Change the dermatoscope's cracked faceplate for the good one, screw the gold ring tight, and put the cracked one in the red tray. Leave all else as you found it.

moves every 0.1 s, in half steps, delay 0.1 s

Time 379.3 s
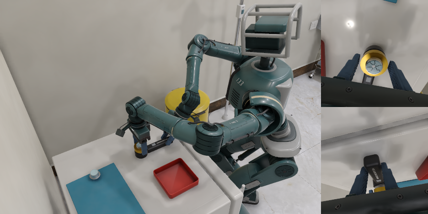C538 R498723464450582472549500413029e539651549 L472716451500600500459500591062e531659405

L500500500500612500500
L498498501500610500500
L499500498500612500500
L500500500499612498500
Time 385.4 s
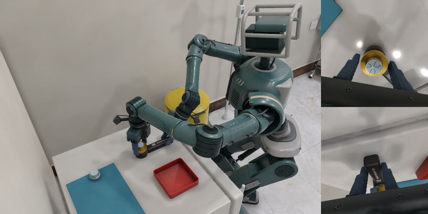C538 R498723464450582472549500413029e539651549 L472716451500600500550500587062e531660404

L500500500500610500500
L500500500500612500500e501504497
L500500500499612498500
L500500500499610498500
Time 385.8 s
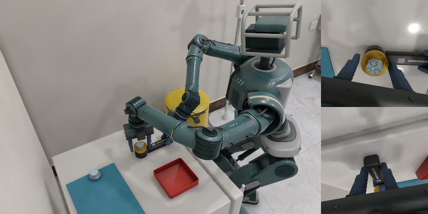C538 R498723464450582472549500413029e539651549 L472716451500600500598500521062e531662404

L499500498500610500500
L499500498500610500500e502502499
L500500500499610498500
L501498502499604498479
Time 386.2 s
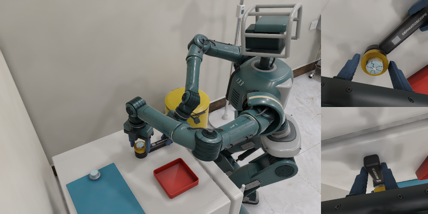C538 R498723464450582472549500413029e539651549 L472716451500600500582500443062e530664403

L500500500500566500500
L500500500500524500500
hold
L500502500
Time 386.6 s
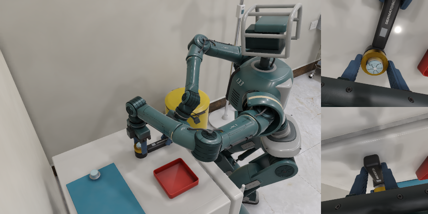C538 R498723464450582472549500413029e539651549 L472716451500600500553500415053e530664403

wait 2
L500500500500452500500
L500500500500406500500
L500500500501388502500e501488502
L500500500501386502500
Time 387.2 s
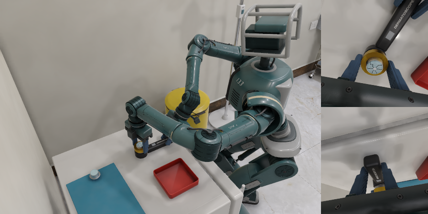C538 R498723464450582472549500413029e539651549 L472716451500600500579499438053e530664404

L500502500501388502500
L500502500501388502500
L498500501501388502500e501492502
L498500501500386500500
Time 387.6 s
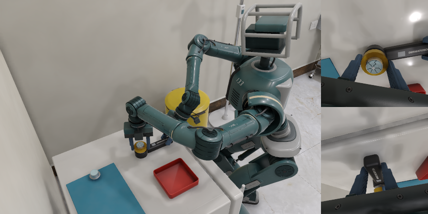C538 R498723464450582472549500413029e539651549 L472716451500600500598500518053e531663404

L498502501500386500500
L500500500501388502500e503490501
L500500500501386502500
L500500500500388500500
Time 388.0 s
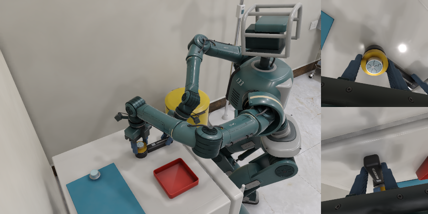C538 R498723464450582472548500412029e539651549 L472716451500600500551500586053e531661404

L500500500500386500500
L500500500498386501500e502488503
L500500500498388501500
L498500501500386500500
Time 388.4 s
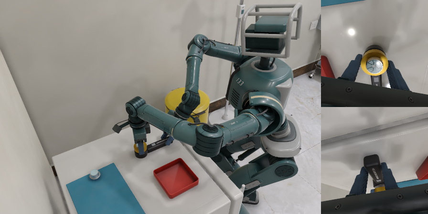C538 R498723464450582472548500413029e539651549 L472716451500600500470500595053e531659404

L499500498501386502500
L499500498501388502500e503490501
L500500500500388500500
L500500500500386500500
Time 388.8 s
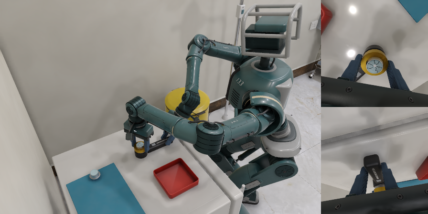C538 R498723464450582472549500413029e539651549 L472716451500600500409500541053e531657405

L500500500500388500500e502486506
L500500500500394500500
L500500500500432500500
hold
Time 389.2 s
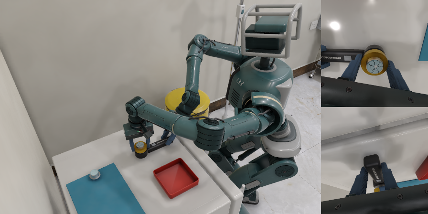C538 R498723464450582472549500413029e539651549 L472716451500600500408500461053e532655406

hold
L500500500500500500500
hold
L500500500500502500510
L500500500500510500509
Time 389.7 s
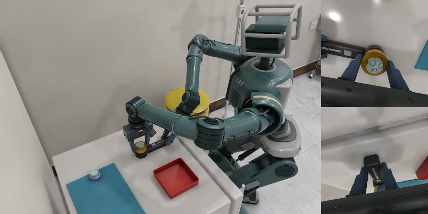C538 R498723464450582472549500413029e539651549 L472716451500600500413500451053e532655406

L500500500500524500500
L500500500500558500500
L500500500500592500500
L500502500500608500500
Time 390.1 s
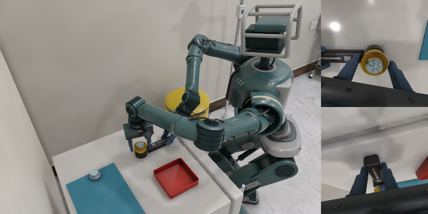C538 R498723464450582472549500413029e539651549 L472716451500600500402500481062e532656405

L500502500500610500500e499506498
L500500500500610500500
L500498500500612500500
L500500500500612500500
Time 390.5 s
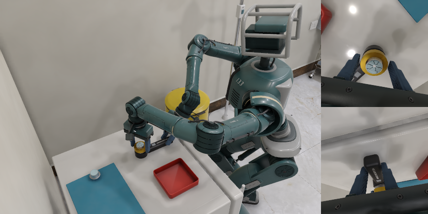C538 R498723464450582472549500413029e539651549 L472716451500600500419500559062e531657405

L500502500498612501500
L500500500498612501500e499504498
L500500500499610498500
L500500500499610498500
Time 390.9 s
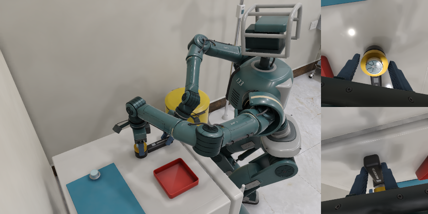C538 R498723464450582472549500413029e539651549 L472716451500600500490500599062e531660404

L500500500500610500500
L500500500500612500500e501506497
L500500500500610500500
L500500500500610500500
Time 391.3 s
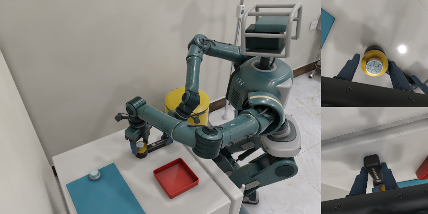C538 R498723464450582472549500413029e539651549 L472716451500600500567500574062e531661404

L500500500499610498500
L500500500499612498500e498502501
L500500500500612500500
L500500500500612500500
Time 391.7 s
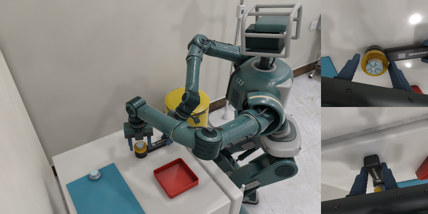C538 R498723464450582472549500413029e539651549 L472716451500600500600500502062e530663404

L500500500499612498500
L500500500499612498500e498502501
L500500500500604500480
L500500500500564500500
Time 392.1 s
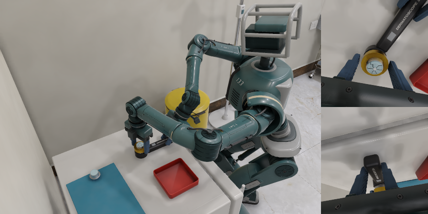C538 R498723464450582472549500413029e539651549 L472716451500600500569500427062e530664403

L499500498500522500500
hold
L500500500500500500500
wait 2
L500500500500452500500
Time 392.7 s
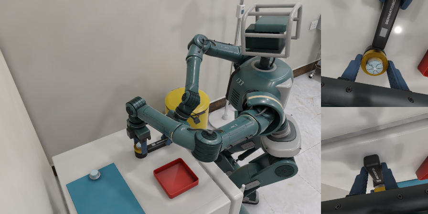C538 R498723464450582472549500413029e539651549 L472716451500600500554500416053e530664403

L500500500500406500500
L500500500500390500500e503492501
L500500500500388500500
L500500500501388502500
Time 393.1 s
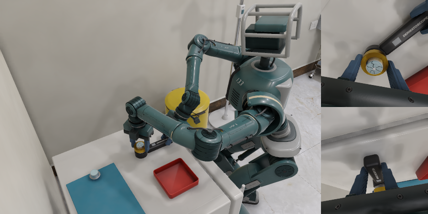C538 R498723464450582472549500413029e539651549 L472716451500600500594500466053e530664403

L500500500501386502500e503490501
L500500500501386502500
L498500501500386500500
L500500500500386500500
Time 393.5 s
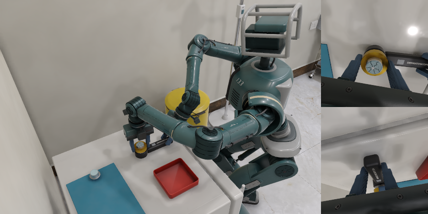C538 R498723464450582472549500413029e539651549 L472716451500600500588500548053e531662404

L498500501501386502500e501490502
L500500500501386502500
L500500500500388500500
L500500500500388500500
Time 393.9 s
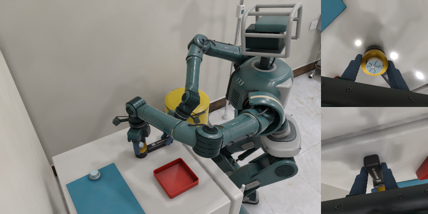C538 R498723464450582472548500413029e539651549 L472716451500600500522500597053e531661404

L500500500498388501500e502488503
L500500500498386501500
L498500501500388500500
L498500501501388502500
